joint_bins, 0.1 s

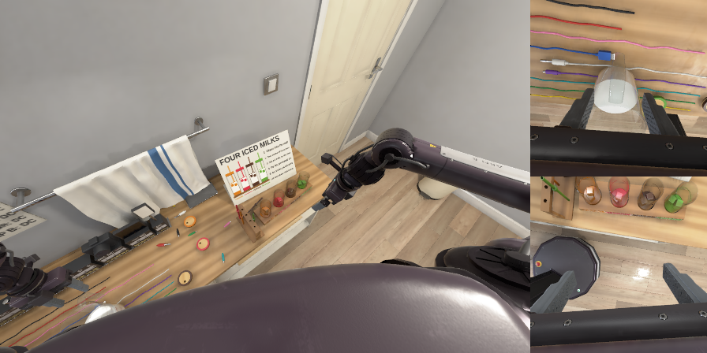R joints 45 80 -59 126 -68 -14 89, 387 -273 334, 20 16 -97, 64 -77 0, 110. L joints 34 77 -72 57 -66 12 95, 255 619 171, -21 -11 -97, 45 -89 0, 60. Torso joints 943. Base. Camera 125 -12 884, 57 -10 -82, -18 -98 0

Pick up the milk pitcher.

128 128 128 128 128 128 128 255 127 120 125 117 132 131 126 128 128 128 128 128
